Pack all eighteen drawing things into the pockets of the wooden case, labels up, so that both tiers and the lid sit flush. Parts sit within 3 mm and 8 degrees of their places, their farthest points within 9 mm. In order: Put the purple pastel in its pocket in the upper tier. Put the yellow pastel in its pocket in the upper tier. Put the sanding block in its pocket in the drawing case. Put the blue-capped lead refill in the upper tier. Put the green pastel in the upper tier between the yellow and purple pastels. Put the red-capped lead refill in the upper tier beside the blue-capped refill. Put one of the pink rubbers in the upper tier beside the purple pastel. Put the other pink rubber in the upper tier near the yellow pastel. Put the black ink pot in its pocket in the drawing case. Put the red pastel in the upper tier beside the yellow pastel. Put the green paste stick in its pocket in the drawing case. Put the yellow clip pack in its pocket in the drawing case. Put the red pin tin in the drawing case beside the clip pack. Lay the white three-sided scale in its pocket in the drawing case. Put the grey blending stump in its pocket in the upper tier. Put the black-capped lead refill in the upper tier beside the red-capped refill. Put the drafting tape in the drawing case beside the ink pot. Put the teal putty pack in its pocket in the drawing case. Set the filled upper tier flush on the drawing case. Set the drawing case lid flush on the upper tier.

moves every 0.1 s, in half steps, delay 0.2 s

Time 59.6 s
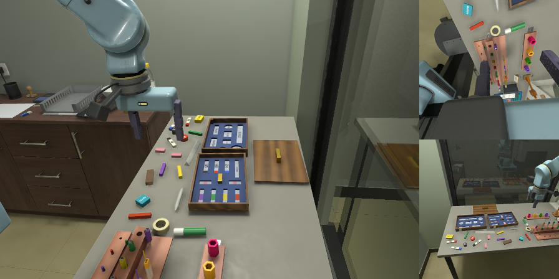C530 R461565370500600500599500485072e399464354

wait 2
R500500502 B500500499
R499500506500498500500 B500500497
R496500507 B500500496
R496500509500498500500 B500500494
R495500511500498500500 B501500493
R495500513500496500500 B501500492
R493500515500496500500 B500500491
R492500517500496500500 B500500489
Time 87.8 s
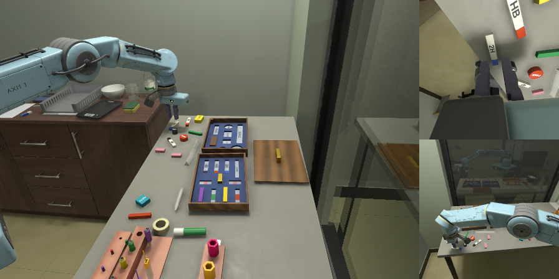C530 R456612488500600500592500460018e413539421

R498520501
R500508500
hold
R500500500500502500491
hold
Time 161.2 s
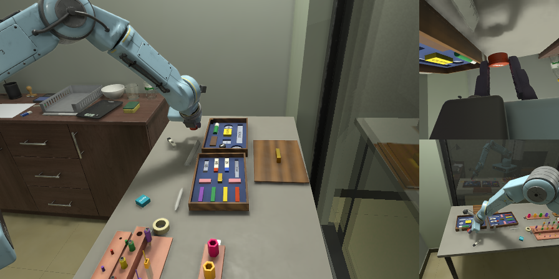C530 R484608466514580558403500523029e423513405

R589502531501528497500
R577508528501524497500
R565512525502518499500
R543520517502510499500
R526526508
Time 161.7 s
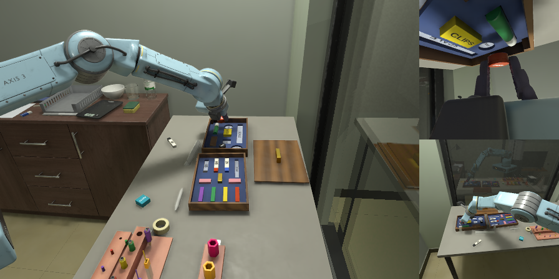C530 R508608474527581553412500547029e426535411

R512522503500502500500
R504510500500502500500
hold
hold
hold
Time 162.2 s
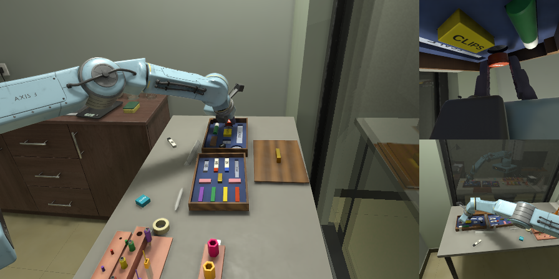C530 R513612476530580552413500550029e431550408

hold
R499506498
R499512498
R499516498
R500514500
R500510500
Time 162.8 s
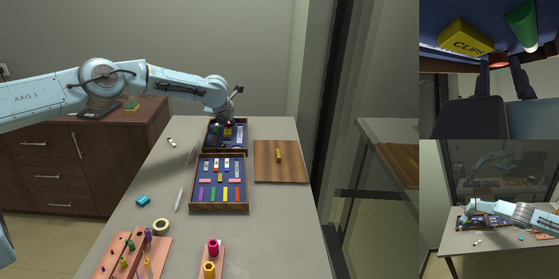C530 R512614476530580552413500550029e431550408

R500506500
hold
hold
R500502500500500500510
R500502500500500500506
hold
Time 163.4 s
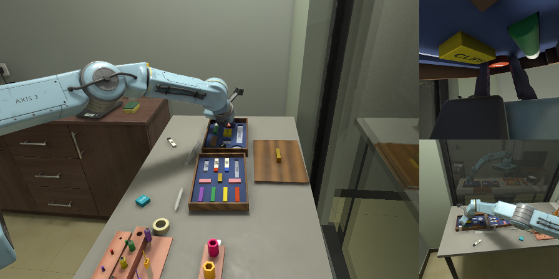C530 R512616476530580552413500550029e431552408

hold
R499494498
R497480495
R492468484498498501500
R480470467496494502500
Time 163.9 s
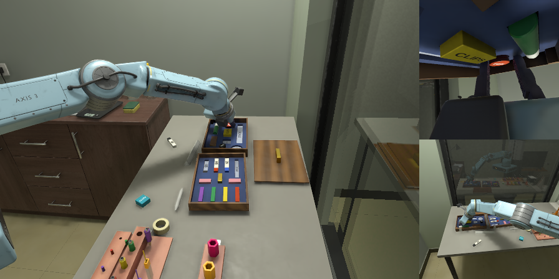C530 R512615475530580552414500550035e431551408

R470476454496492502500
R460484441496490502500
R451492428495488503500
R444498418495486503491e495412474
R440500413493484503500
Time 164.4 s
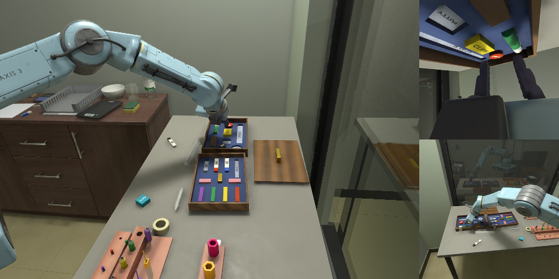C530 R506609466526582552411500545035e428530408

R437500410493482503500
R438500408495482503500
R442500412495482504500
R448502421495484504500
R458504438497490503500
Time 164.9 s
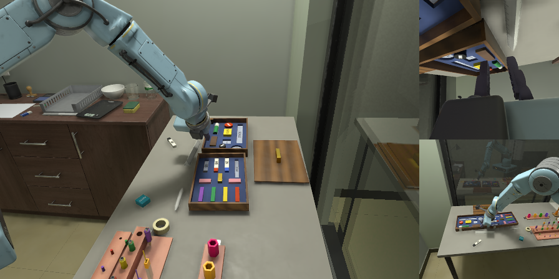C530 R488609440516585550404501529026e427507398

R474508457
R486508475
hold
hold
hold
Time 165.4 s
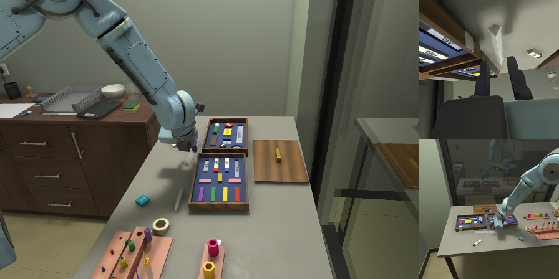C530 R479610428512586550403500523026e429500389

R492518502
R484532503499498498500
R487538501
R496530500
R498520501
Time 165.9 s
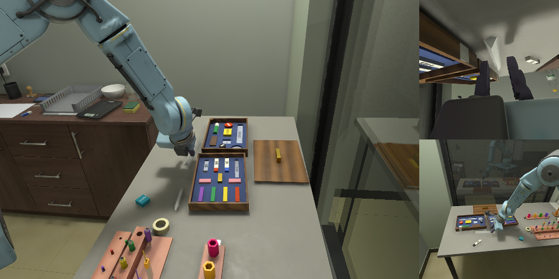C530 R477614428512586550402500522026e430501390

hold
hold
R502500499500500500482
hold
R500500500
hold
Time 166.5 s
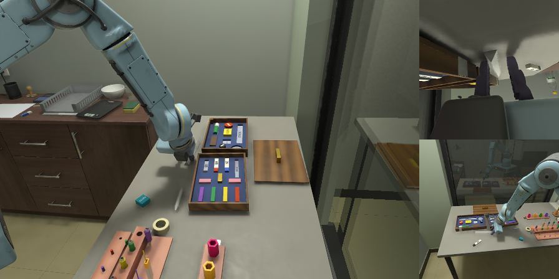C530 R477618428512586550403501522026e432504390

hold
hold
hold
R500498500500500500490
R500494500
R500490500
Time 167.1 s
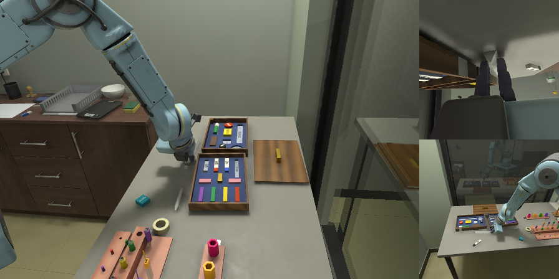C530 R477618428512586550403501522012e432504390

R500486500
R500484500
R500482500
R500488500
hold
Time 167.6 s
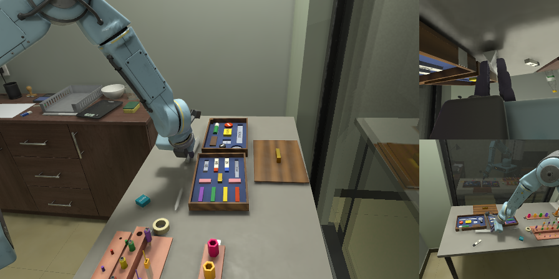C530 R477615428512586550403501522011e430502390

hold
R503488501
R509474505
R525468515498498496500
R546474527499496494500
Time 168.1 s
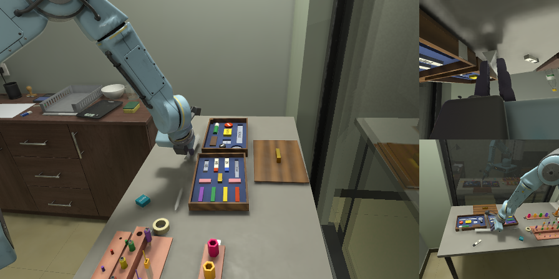C530 R478612428512586550403501522011e429500389

R565486540500496491500
R579496547499494487500
R582500553500494487500
R583500552500494487500
R584500549500494487500
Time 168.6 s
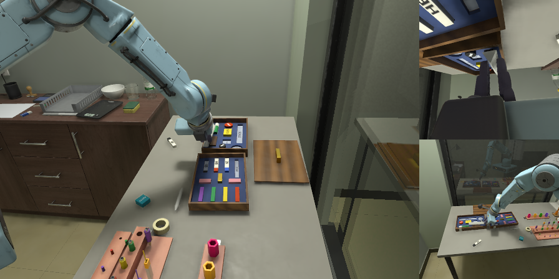C530 R493607438516585549402508518011e429505394

R583504550503494488500
R574510545502494490500
R561516536501496493500
R537522523502498495500
R518524511
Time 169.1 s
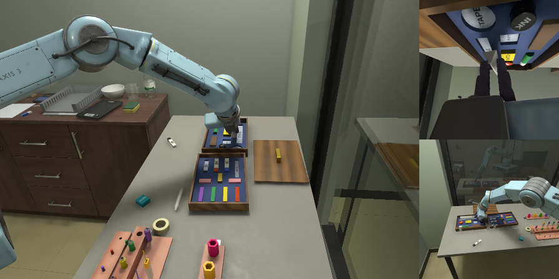C530 R513608450521583551402517513011e435526399

R506514504
hold
R500500500
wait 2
R500502500501500497500
R499504498500500496500
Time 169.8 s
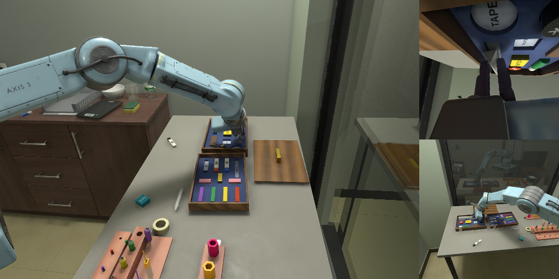C530 R518612453523583552403519512011e438537398

R499506498498502496500
R498506501
R499510503500500500500
R500510500
R501506497
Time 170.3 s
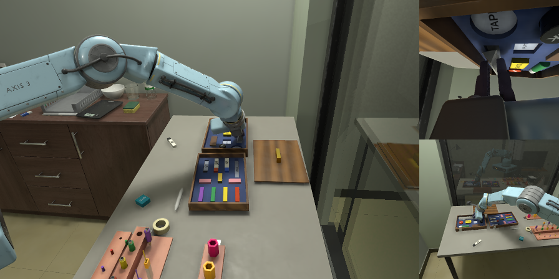C530 R518613453525582551403522513011e437536399

R500502496
R498502496496500500500
R498502501492500502500
hold
R498502501499500503500
